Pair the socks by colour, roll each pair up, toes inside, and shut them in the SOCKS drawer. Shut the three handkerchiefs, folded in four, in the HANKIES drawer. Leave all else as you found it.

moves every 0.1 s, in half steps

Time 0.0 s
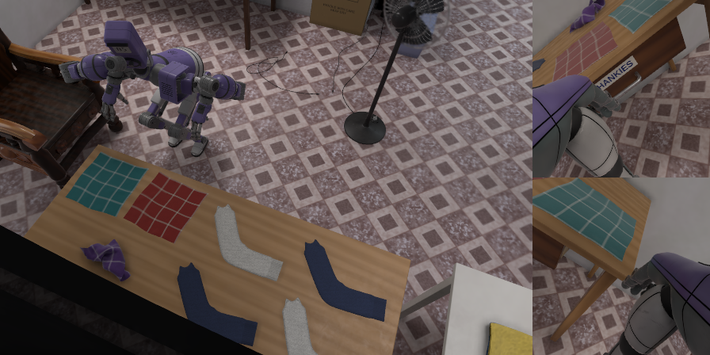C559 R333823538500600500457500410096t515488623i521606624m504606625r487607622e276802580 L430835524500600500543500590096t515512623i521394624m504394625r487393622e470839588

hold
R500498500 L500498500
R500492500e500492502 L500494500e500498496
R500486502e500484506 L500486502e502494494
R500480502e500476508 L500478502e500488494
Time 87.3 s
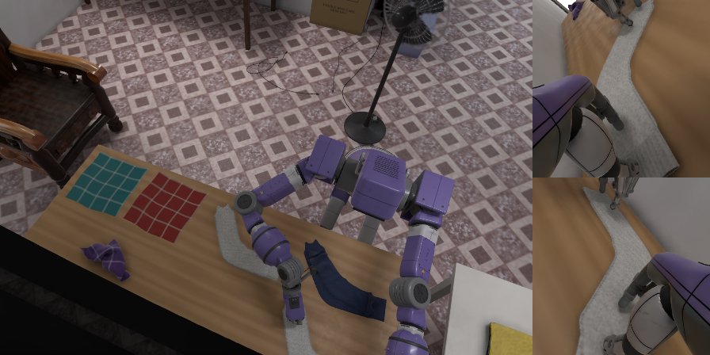C559 R537840312500600500514500401024t515520624i515574625m506544574r490540566e493797399 L576838254490598482588500453025t515481624i515425626m506457574r490460566e620779317

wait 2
Lt500499501i500501500
L499502498498500501500
L501502493496500502500
L501502488496498502500e533518491
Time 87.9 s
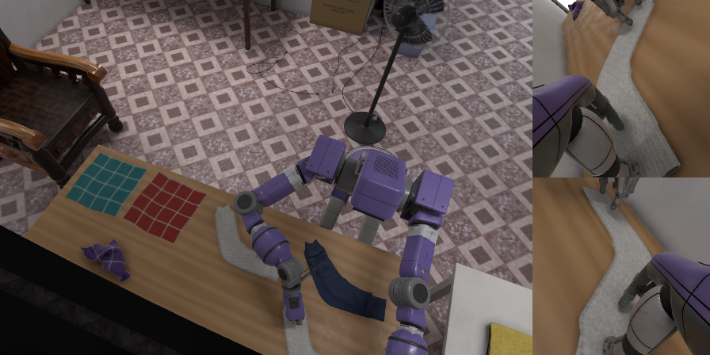C559 R537840312500600500514500401025t515519624i515574625m506544574r490540566e493797399 L576838253489598480588500453024t515481625i515426626m506457574r490460566e620780316

L505504487495498503500e548528484
L506504489493500503500e552528489
L506500489491500504500e556528492
L508498494492498506500e562528491
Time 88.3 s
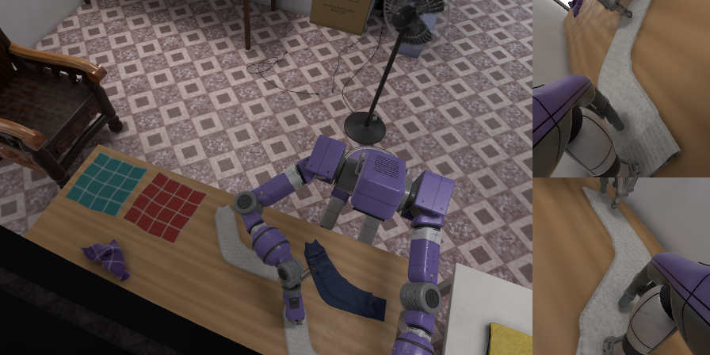C559 R537840312500600500514500401025t515519624i515575625m506544574r490540566e493797399 L577839250488596475589499453024t515480625i515426626m506457574r490460566e632786314

L510494498490498507500e568528495
L512490501490500507500e564524499
L511490508492500506500e556524502
R500500500 L510490511491500504500
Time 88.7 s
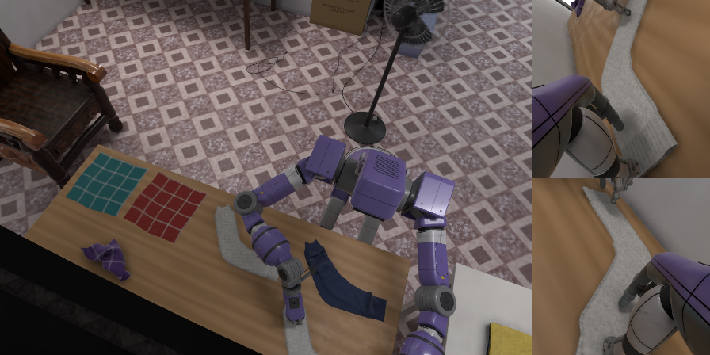C559 R537840312500600500514500401025t515519624i515575625m506544574r490540566e492797399 L579837251484593468589500454024t515480625i515426626m506457574r490460566e645791313

L510490511491500504500
L508492512495500504500
L506496508497500504500
L502498504
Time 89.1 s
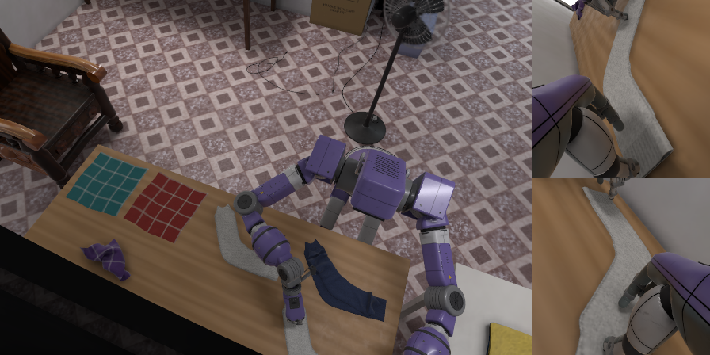C559 R537840312500600500514500401025t515519624i515575625m506544574r490540566e493797399 L581835253482591464589500455024t515480625i515426626m506457574r490460566e653794314

hold
hold
hold
R500502504 L499508498
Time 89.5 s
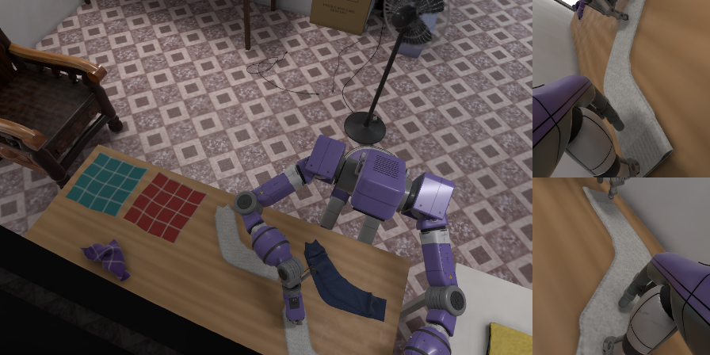C559 R537840312500600500514500401025t515519624i515575625m506544574r490540566e493797399 L581835253481591464589500455024t515480625i515426626m506457574r490460566e654794314

R500504509 L498516496
R500504509497502499500 L498518496
R500504509 L498518496
R498504510500500500500 L498518496
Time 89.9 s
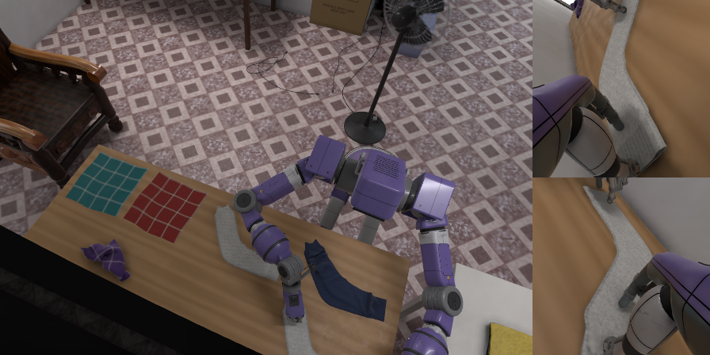C559 R537841314500600499513499401025t515519624i515575625m506544574r490540566e492798401 L581839252481591464589500454024t515480625i515426626m506457574r490460566e652795315

R498502510 L498516496
L499510498
hold
hold
R500502500
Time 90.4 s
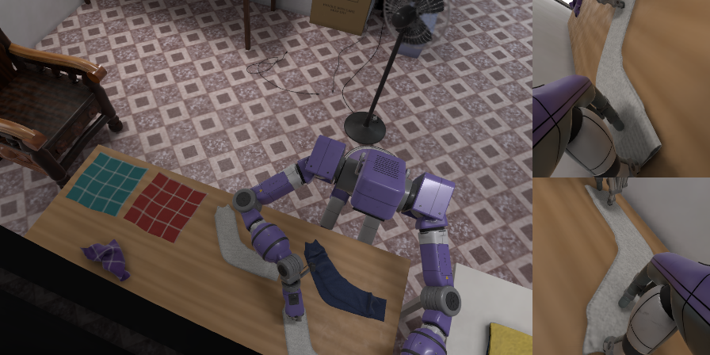C559 R536841315500600500513500401025t515519624i515575625m506544574r490540566e491798402 L580841252481591464589500454024t515480625i515426626m506457574r490460566e651796315

L500502500
R500504500 L499504498
R500504500
R500504500 L499504498
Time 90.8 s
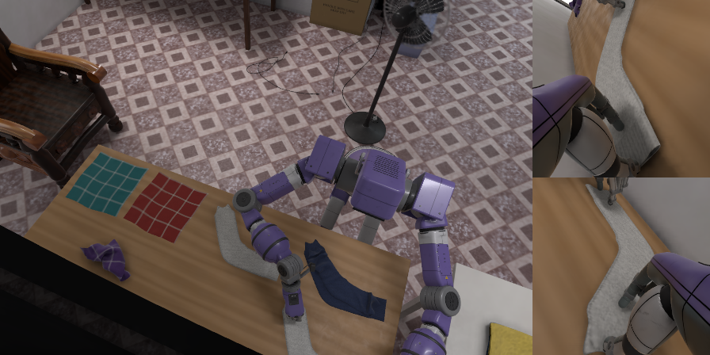C559 R536841315500600499513499401025t515519624i515575625m506544574r490540566e492798402 L580841251481591464589500454024t515480625i515426626m506457574r490460566e650796315

R500504500i500499500
R500506500 L500502500
Lt501500499i500500499
R500504500
Rt500501501i499499500 L499504498
hold
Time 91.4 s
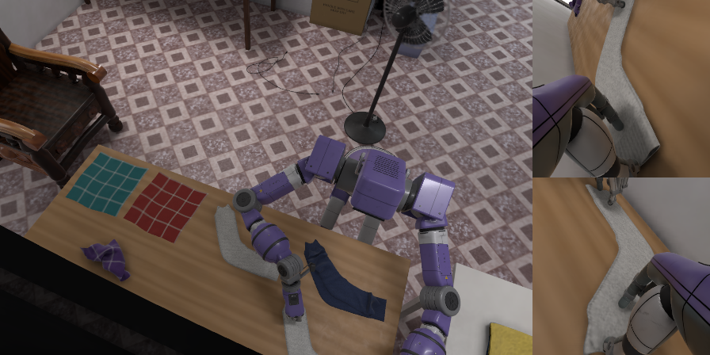C559 R536841315500600499513499401025t515519624i515574625m506544574r490540566e492798402 L580841251481591464589500454024t515480624i515426625m506457574r490460566e650796315

Lt500497500i500502500
Lt501492500i501506500m500500498r500500498
Rt500504500i500496500 Lt501487498i501512498m500500497r500500497
R501504497t500506500i500494500 L498502501t502479495i503521495m500500497r500500497
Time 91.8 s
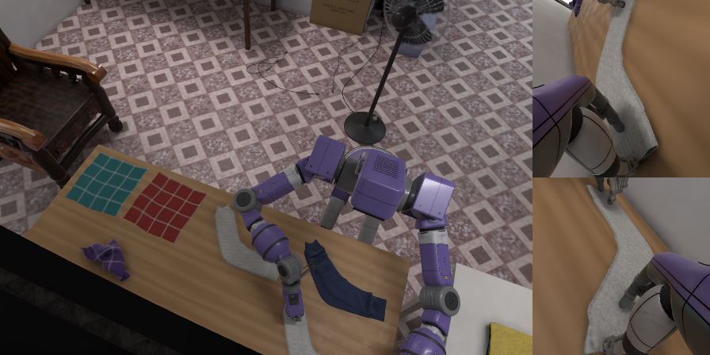C559 R536841315500600500513500401024t515520625i515573625m506544574r490540566e492798402 L580841251481591464589500454014t515473623i516431624m506457572r490460564e650796315

R500504496t500507500 L496504502t502476492i503524492m500500497r500500497
R501504493t500507500i500494500 L494502501t502481493i503519493m500500497r500500497
R501504493t500507500i500494500 L494500501t501486495i502513495m500500497r500500497
R499504494t501507500i501494500 L495502503i502514495m500500497r500500497
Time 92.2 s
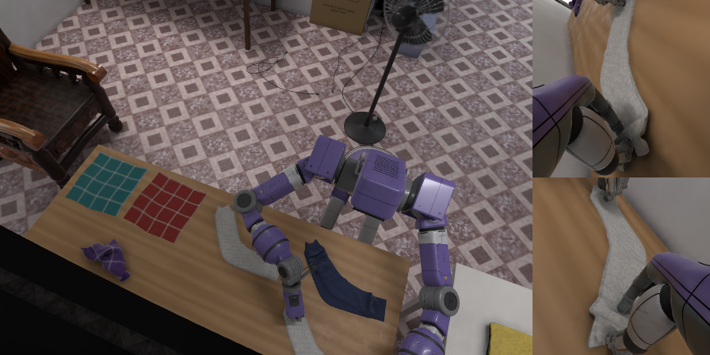C559 R537841314500600500513500401013t514527625i515567626m506544574r490540566e492798401 L579842252481591464589500455000t517460620i518445621m506457568r490460561e650796315

R499504494t501507499i501493499 L493502503t501484494i501515494m500500497r500499497
R501504493t501507499i501493499 L493504503t502483493i502517493m500500497r500499497
R501504493t500506500i500494500 L492504502t502482493
R501504493t500504500 L495504503t502481492i503518492m500499498r500499498
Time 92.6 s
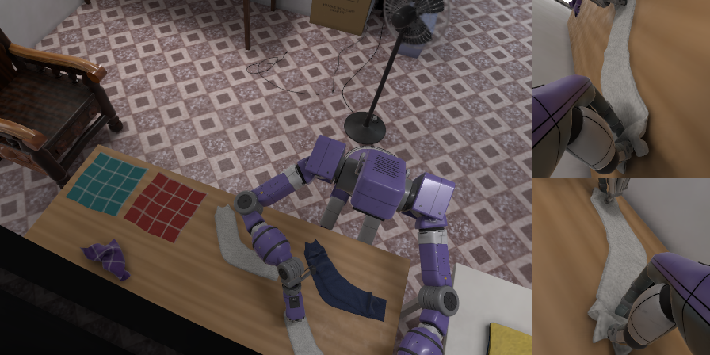C559 R537841313500600500514500401002t515534625i516560625m506544574r490540566e493798400 L578842252481591463589500455000t517461621i518445623m506457565r490459557e649796315

R500504491t500505500i501496500 L495504503i502518492
R498504492t500506500i501494500 L493506503m500499499r500498499
R501504493 L493506503t502480492i501519491m500499499r500499500
R501504493t500507499i501495499 L493504503
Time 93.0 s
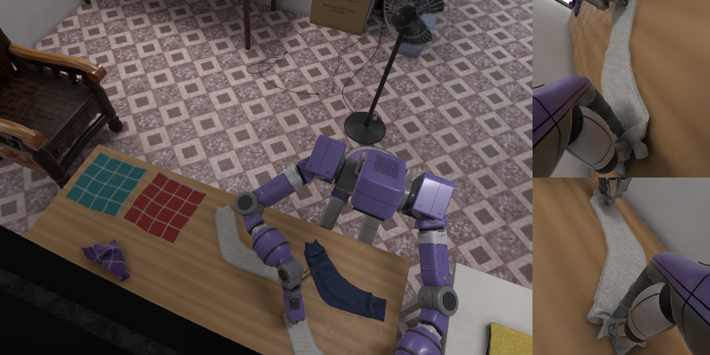C559 R537841311500600500513500401000t515538625i516555626m506544574r490540566e493798399 L577842253481591464589500455000t515460622i517446623m506455563r490457556e649797315

R501504493t500508499i501494499 L493504503
Rt500503499i501494499 Lt503479491i503520491
R498504496t501509497i501492498
Rt502521492i503481492m500500497r500500497
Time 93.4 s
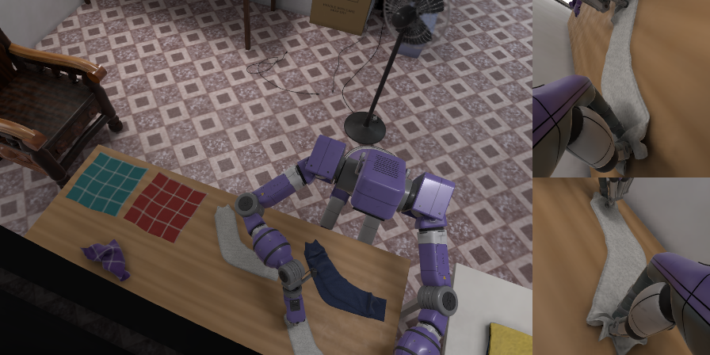C559 R537841310500600500514500401000t515538626i517553626m506544574r490540566e494798398 L576842253481591464589500455000t514460622i516446623m506455562r490457556e649797315

Rt503531487i505473487 L500504500t504478490i504521490
Rt504534484i506470484m500500497r500500497
Rm500500497r500500497
Rm500500497r500500497
